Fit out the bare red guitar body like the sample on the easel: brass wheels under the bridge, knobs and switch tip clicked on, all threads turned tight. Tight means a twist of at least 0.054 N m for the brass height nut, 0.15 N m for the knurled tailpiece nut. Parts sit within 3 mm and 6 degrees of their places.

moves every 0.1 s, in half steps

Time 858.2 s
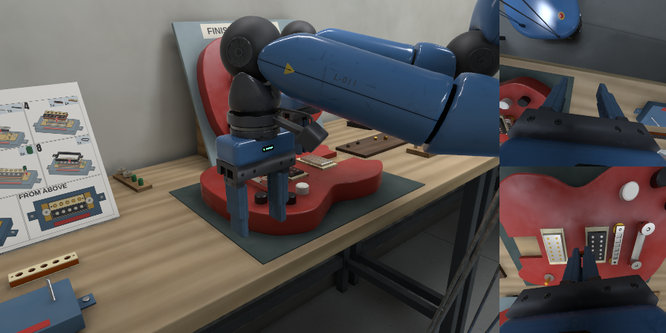C520 R523566438500600501427501432009e601518422 L502567362500600500419500441055e574524332

R444498429498514501500
R462498449498512501500
R476500470498512501500
R487500484500508500500
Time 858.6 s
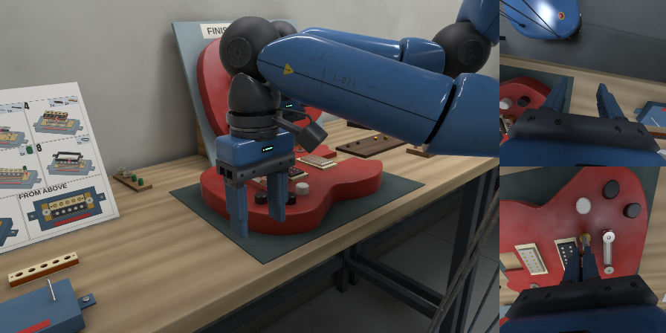C520 R514566427500600500421500438009e593515419 L502567362500600500419500441055e574524332

R495498492500504500500
hold
R500500500
hold
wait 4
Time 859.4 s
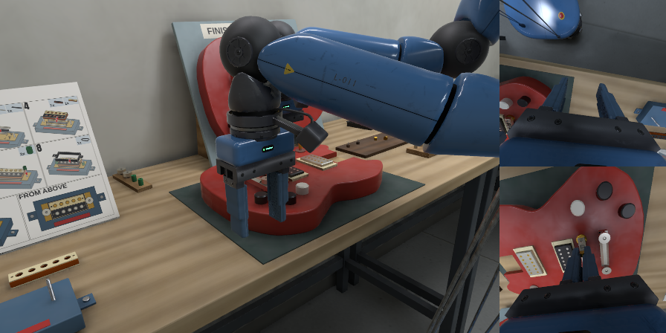C520 R513566425500600500419500441009e592514419 L502567362500600500419500441055e574524332

R500512500
R502524499500502500500
R502526499
R500520500
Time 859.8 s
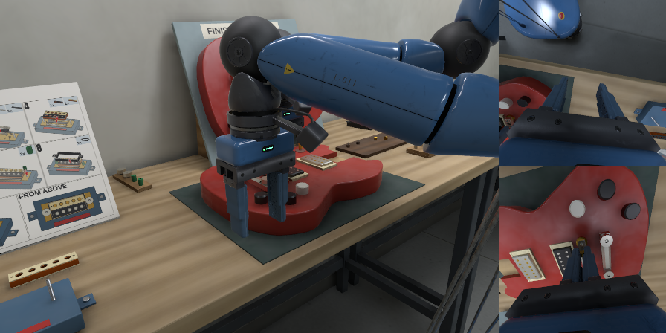C520 R513569425500600500419500441009e593514419 L502567362500600500419500441055e574524332

R500514500
R500510500
R500506500
R500504500
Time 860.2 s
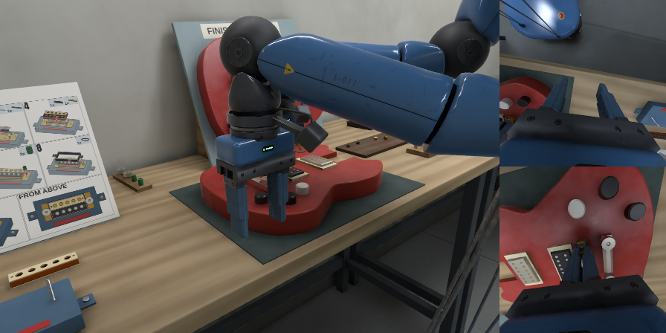C520 R513573425500600500419500441009e593514419 L502567362500600500419500441055e574524332

hold
hold
hold
R500498500500500500507
hold
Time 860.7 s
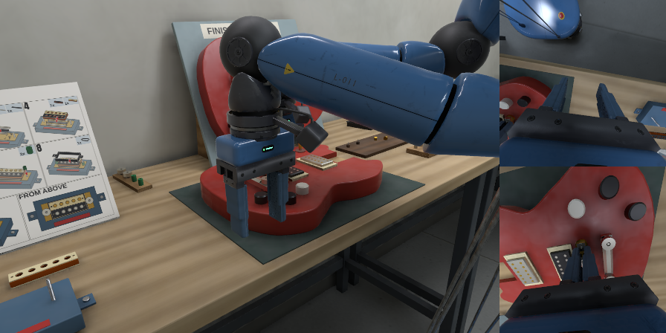C520 R513573425500600500419500441009e593514419 L502567362500600500419500441055e574524332

hold
hold
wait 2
R502486499500498500500
R504472502500496500500
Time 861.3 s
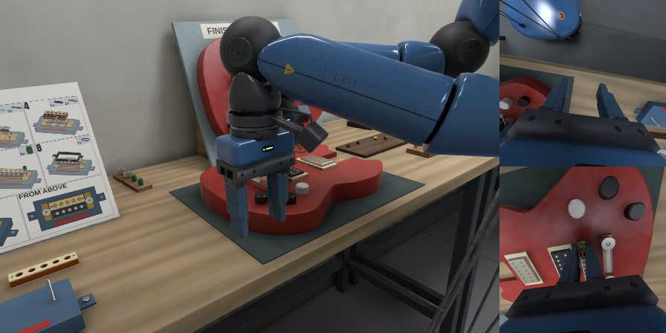C520 R513572425500600500419500441016e593515419 L502567362500600500419500441055e574524332

R514474517500492500500
R527482535500486500500
R544492553500484500500
R557498568500486500500
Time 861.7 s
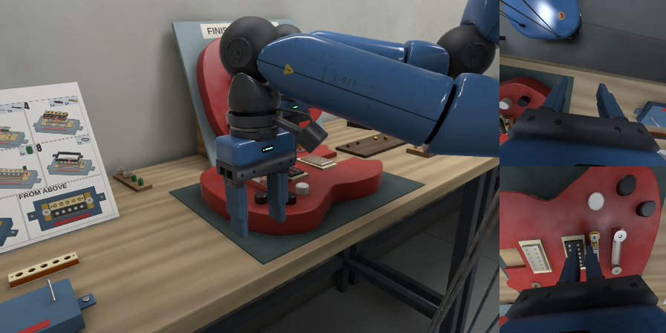C520 R519567432499600500425500434016e598517421 L502567362500600500419500441055e574524332

R565500577500486500500
R566500579500486500500
R566500579500484500500
R565500582502484499500
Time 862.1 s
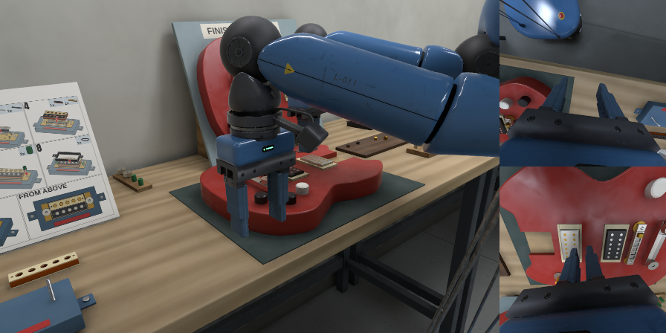C520 R533567449499600499433499426016e609521424 L502567362500600500419500441055e574524332

R565500582502486499500
R567500580502486499500
R567500580502484499500
R565500582500484500500
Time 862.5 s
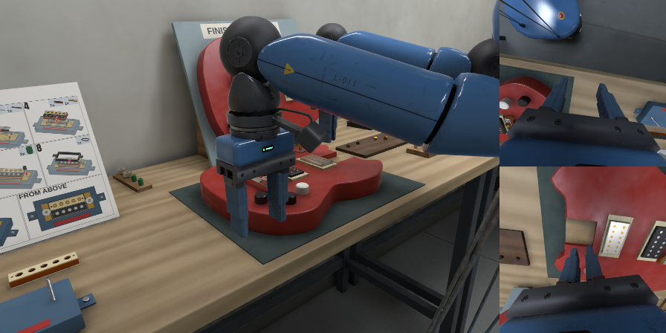C520 R548567467499600500442499419016e616522427 L502567362500600500419500441055e574524332

R565500582500486500500
R565500582502486499500
R565500582502486499500
R564500580502484499500
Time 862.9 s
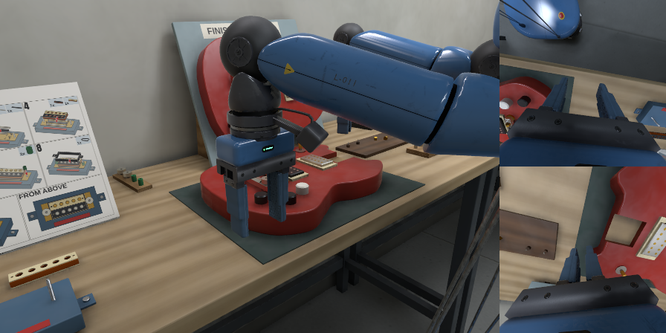C520 R562568485499600499451499413016e620523431 L502567362500600500419500441055e574524332

R564500580502484499500
R565500582502486499500
R565498582502486499500
R565498582500484500500
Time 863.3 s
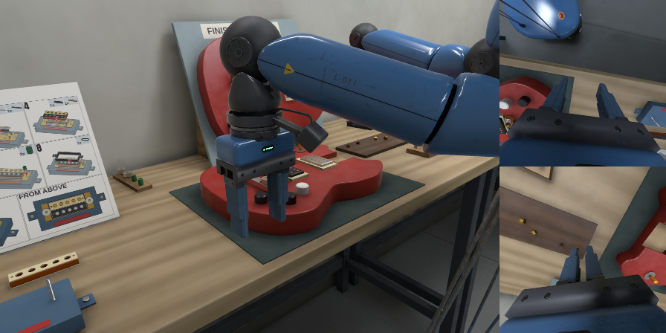C520 R577567503499600500462500408016e621521437 L502567362500600500419500441055e574524332

R566500579500484500500
R562504577502486499500
R553522566502486499500
R540538550502486499500
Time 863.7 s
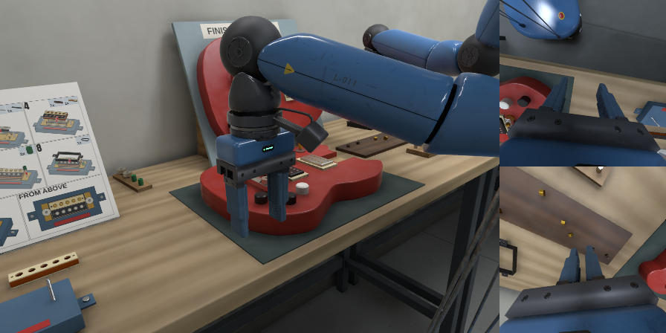C520 R591570519499600499473499404016e622519446 L502567362500600500419500441055e574524332

R523540528502486499500
R508532509502488499500
R501518502500492500500
R499510498500496500500
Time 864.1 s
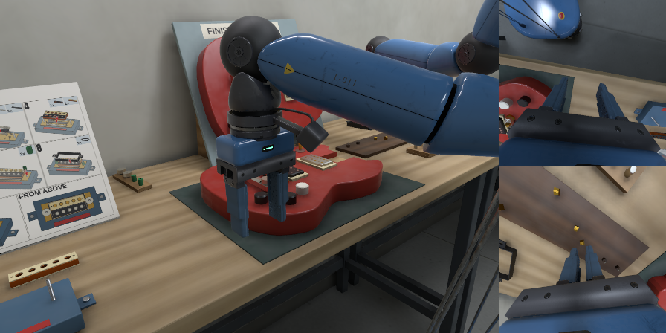C520 R594577523500600500481500402016e623518449 L502567362500600500419500441055e574524332

hold
hold
hold
hold
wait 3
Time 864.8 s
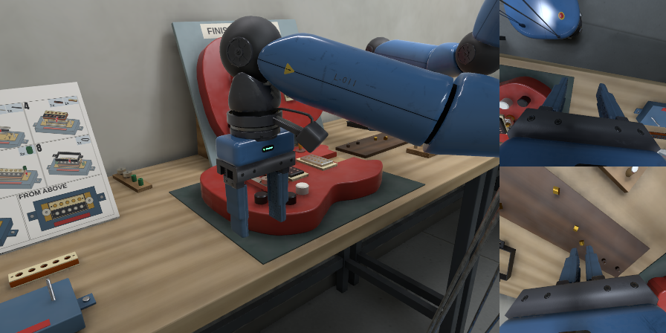C520 R594577523500600500482500402016e623518449 L502567362500600500419500441055e574524332

R500514500
R500530500
R500532500
R500526500
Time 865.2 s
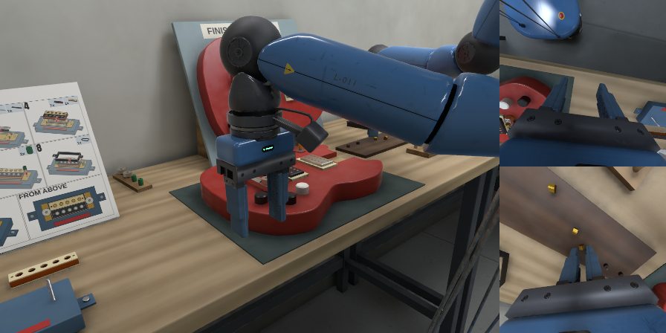C520 R594583523500600500482499402016e623518449 L502567362500600500419500441055e574524332

R500516500
R500508500
hold
hold
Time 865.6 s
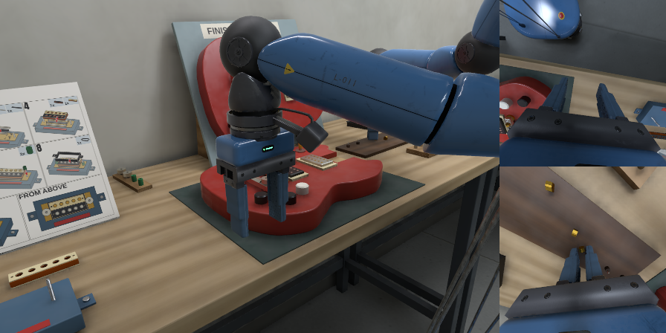C520 R594585523500600500482500402016e623518449 L502567362500600500419500441055e574524332

R500500500500502500491
hold
hold
hold
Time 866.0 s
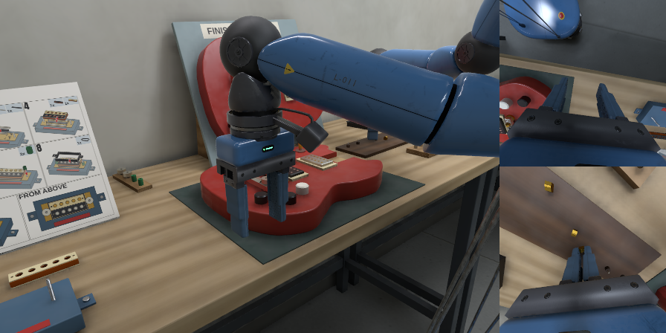C520 R593585523500600500481500402009e623518449 L502567362500600500419500441055e574524332

hold
hold
R500498500500500500497
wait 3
R502486499
R500468500500502500500
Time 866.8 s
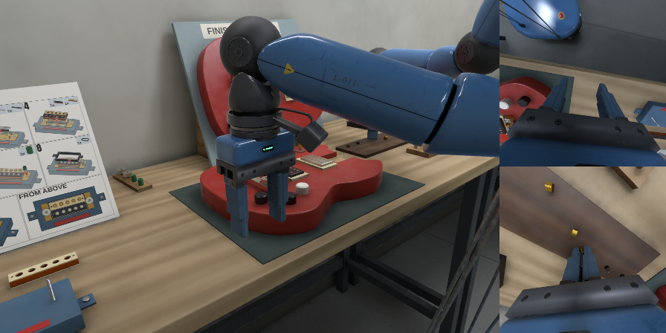C520 R594584523500600500481500402009e623518449 L502567362500600500419500441055e574524332

R497446495500508500500
R487430484500514500500
R469432463500516500500
R447442441500516500500
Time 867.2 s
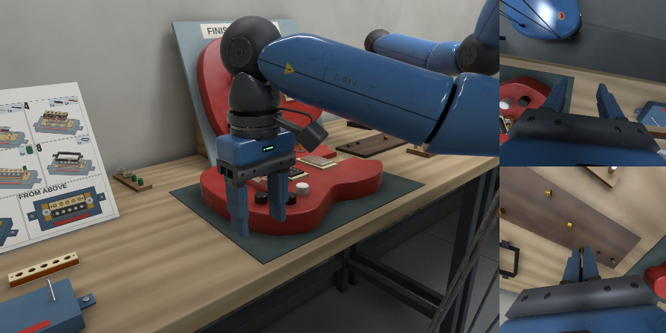C520 R590570519499600500472500404009e622519446 L502567362500600500419500441055e574524332

R435466426499516498500
R428488418499516498500
R425500415498516501500
R425502415498516501500
